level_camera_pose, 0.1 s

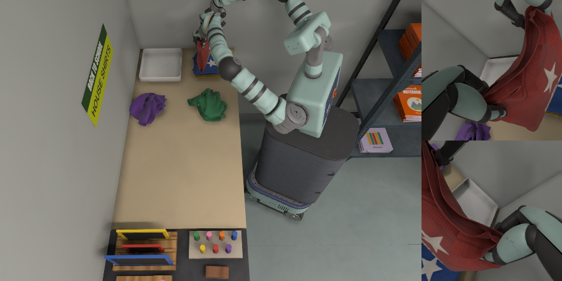R -34 1050 1316, 6 100 0, -99 6 13, 3, tips 12 26 106, 18 41 105, 6 42 106. L -66 1050 1183, 6 100 0, 80 -5 -60, 3, tips 14 -28 106, 17 -44 106, 5 -43 107. Base. Camera 2129, -1 86 52, 100 1 0
R492763579506600500401506513003t500500500i500500500m500500500 L484763546506600500580495440003t500500500i500500500m500500500 B500500500

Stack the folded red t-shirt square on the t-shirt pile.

R497765583510599500401510510000t504531487i497483492m498490494 L491765550510599500581492442000t502471487i499518491m500512493
